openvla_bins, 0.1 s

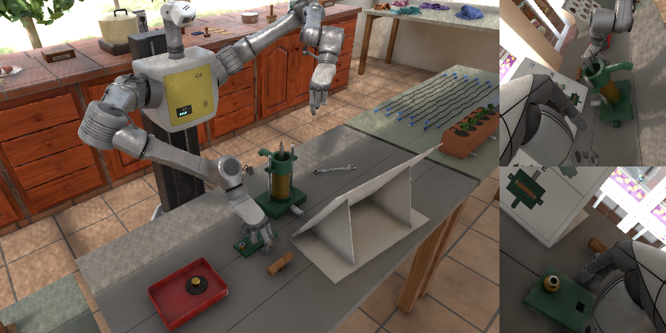R 20 215 1006, 3 83 56, 65 41 -64, 72, tips 11 7 134, 25 95 136, 7 95 135, -11 44 71. L 225 -201 1157, 3 82 56, 34 -54 77, 17, tips 15 -27 134, 16 -74 135, 7 -47 80, -11 -44 71. Base. Camera 765, -3 -82 -57

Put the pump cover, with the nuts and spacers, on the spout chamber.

128 128 128 128 128 128 155 128 129 128 128 127 128 128 127 128 128 128 128 128 128 128 128 128 128 42 128 128 128 128 128 128 128 128 128 128 128 128 128 128 128
